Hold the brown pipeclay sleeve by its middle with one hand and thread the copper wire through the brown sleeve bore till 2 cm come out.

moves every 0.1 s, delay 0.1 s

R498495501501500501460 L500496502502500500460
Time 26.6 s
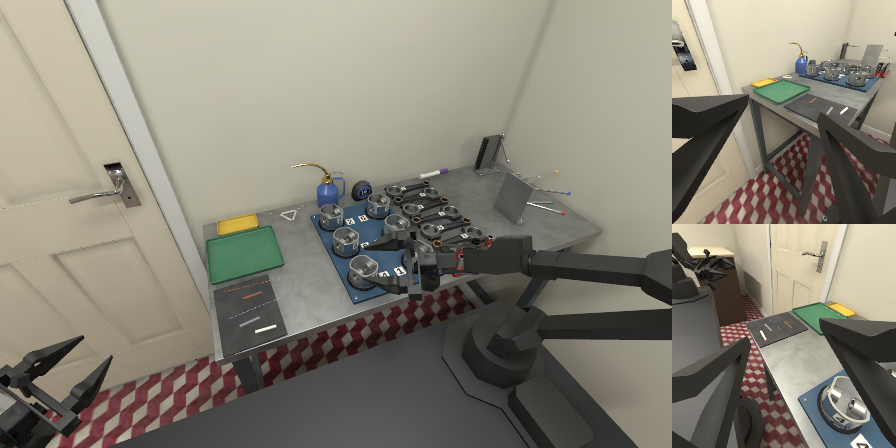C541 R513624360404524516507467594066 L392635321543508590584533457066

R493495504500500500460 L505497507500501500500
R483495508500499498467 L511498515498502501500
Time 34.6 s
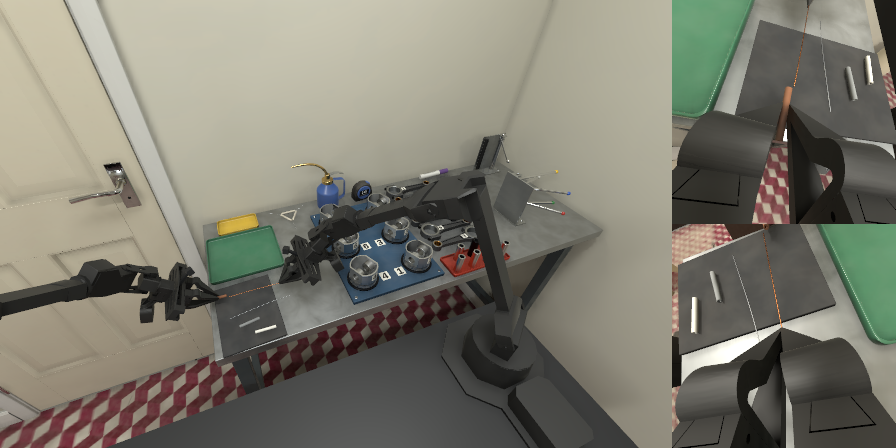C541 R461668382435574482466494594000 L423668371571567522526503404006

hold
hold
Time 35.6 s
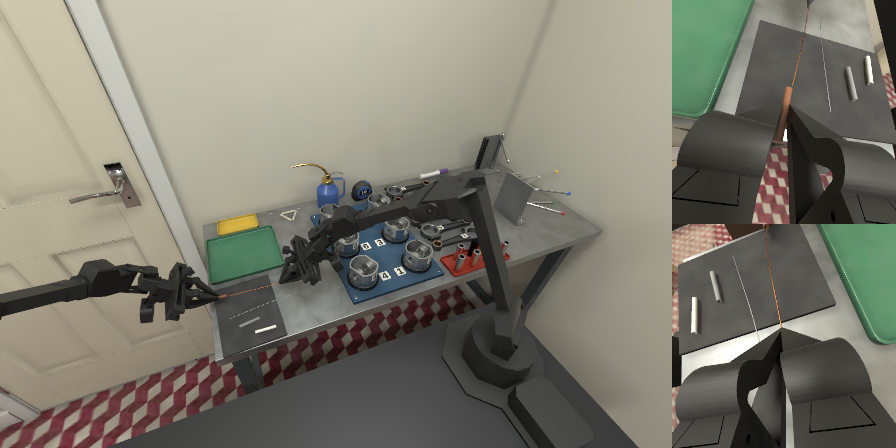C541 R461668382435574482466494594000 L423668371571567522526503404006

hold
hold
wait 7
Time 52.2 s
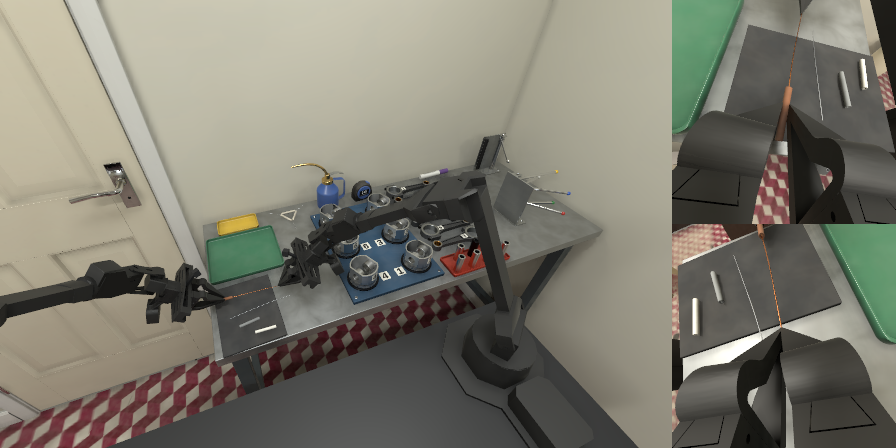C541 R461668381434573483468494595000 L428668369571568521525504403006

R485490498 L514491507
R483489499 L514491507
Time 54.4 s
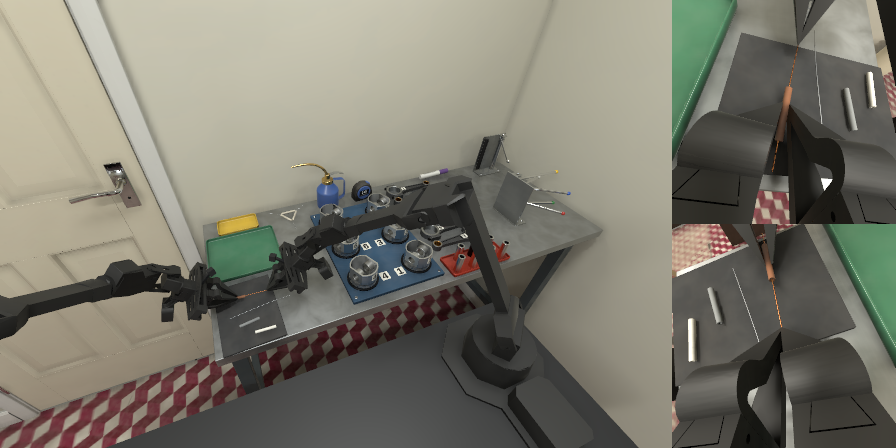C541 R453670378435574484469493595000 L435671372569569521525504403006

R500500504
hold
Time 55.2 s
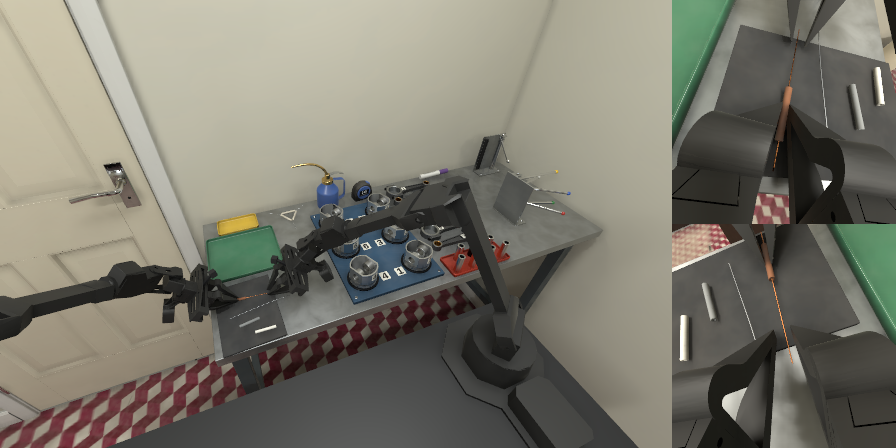C541 R454672378434574483469494595015 L435672372568570521525504403006

L505490504502500499514
hold
hold
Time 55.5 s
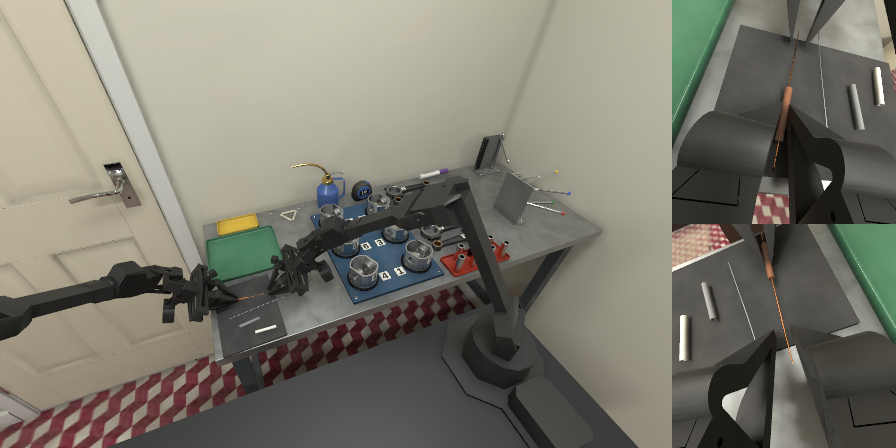C541 R454672378434574483469494595015 L435672372568570521526504403015

hold
R498491503 L504488504
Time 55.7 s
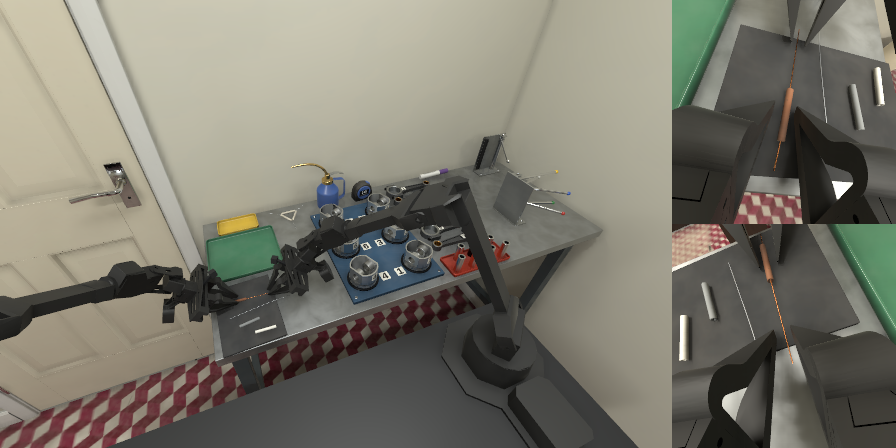C541 R454672378434574483469494595015 L435672372568570521526504403020

R497477505501501503500 L501476505503500498500
R497461507502501504500 L496463505504499498500
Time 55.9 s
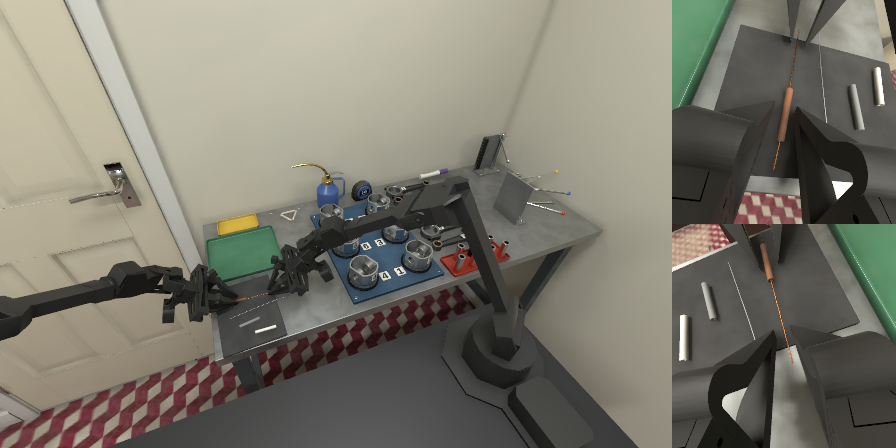C541 R454672378434574483469494595015 L435672372568570521526504403020

R502449507 L491450503504499498500
R508442508 L485442502
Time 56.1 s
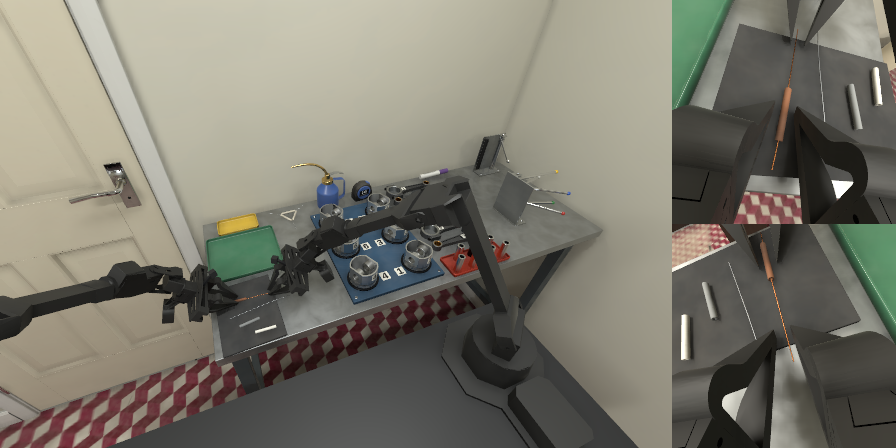C541 R454671378435574483470495595015 L435671371568570520525503403020

R517444509503500504500 L478443499
R523450510 L474448496503499499500
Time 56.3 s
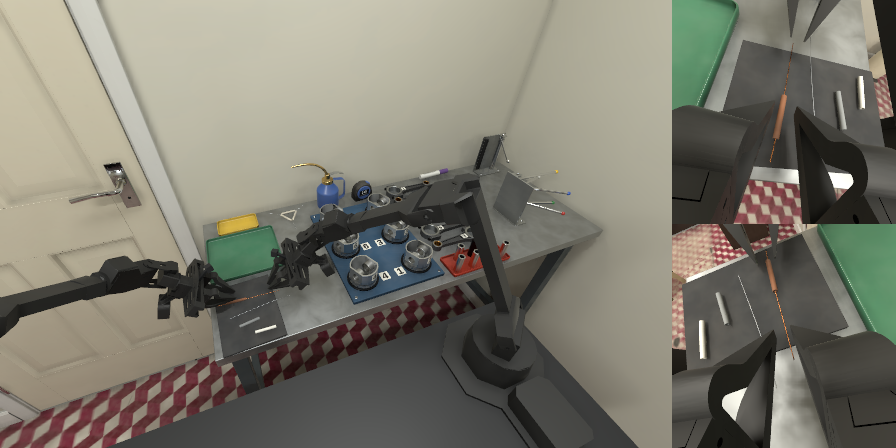C541 R455664379434573484470494595015 L434665371569569521526504403020

R525456511 L473454496
R522462510 L475461496
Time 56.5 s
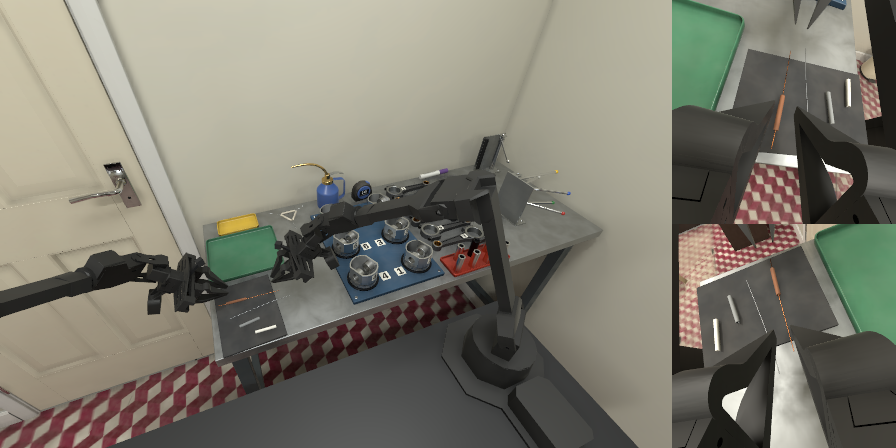C541 R458659380434573484469493595015 L430659370569569521526504403020

R515471507 L482470498
hold
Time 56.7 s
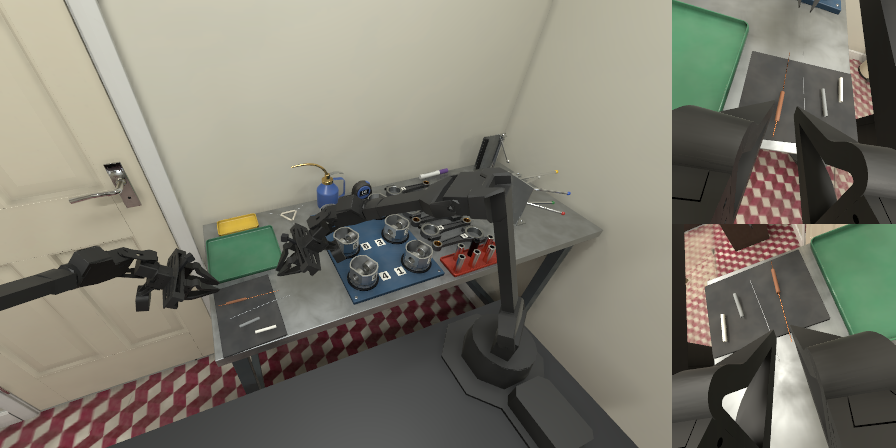C541 R462654381434573484469493595015 L426655369569570521526504403020

hold
hold
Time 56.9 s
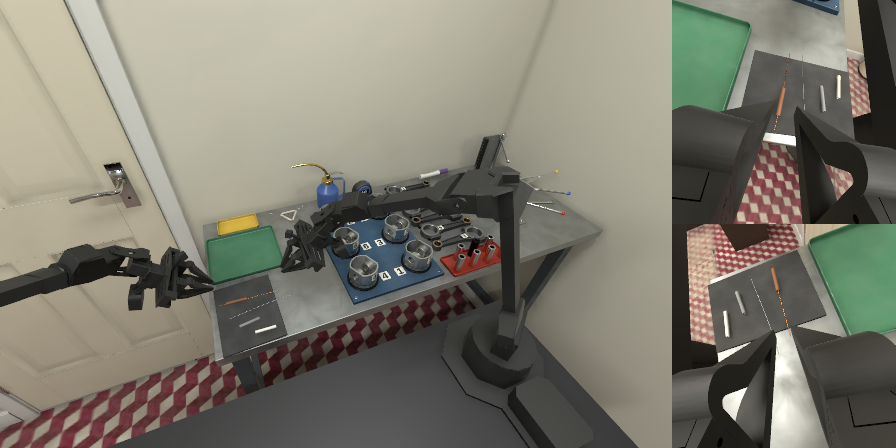C541 R464653382434573484469493595015 L424653368569570521526504404020

hold
hold
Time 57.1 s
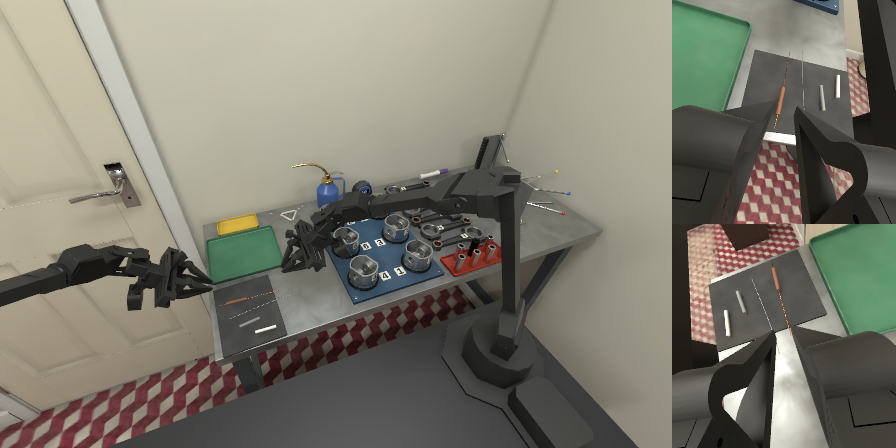C541 R464653382434573484469493595015 L424653368569570521526503404020

hold
hold
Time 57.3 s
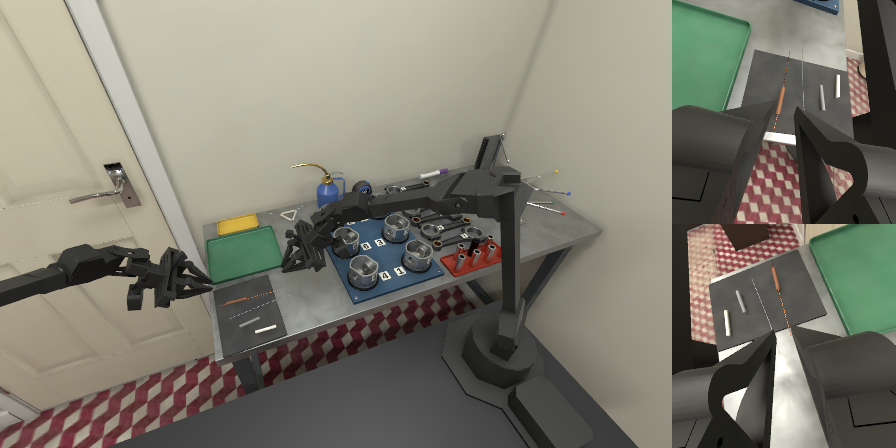C541 R464653382434573484469493595015 L424653368569570521526503403020

hold
hold
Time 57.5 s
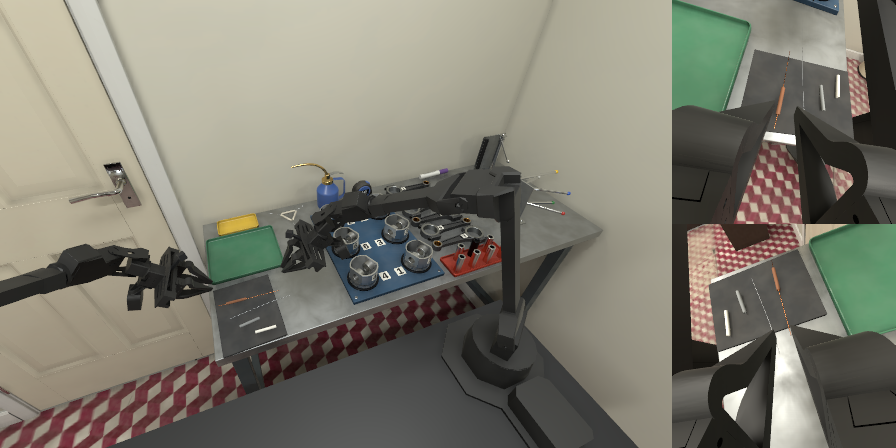C541 R464653382434573484469493595015 L424653368569570521526503403020

hold
hold
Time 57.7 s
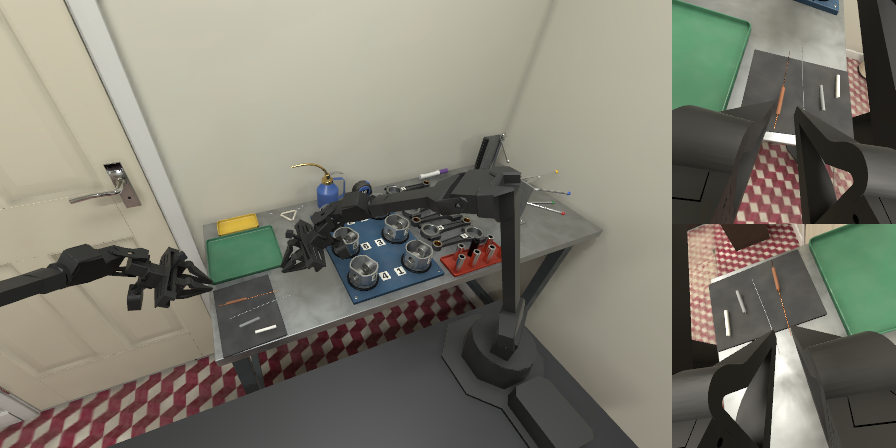C541 R464653382434573484469493595015 L424653368569570521526503403020

done
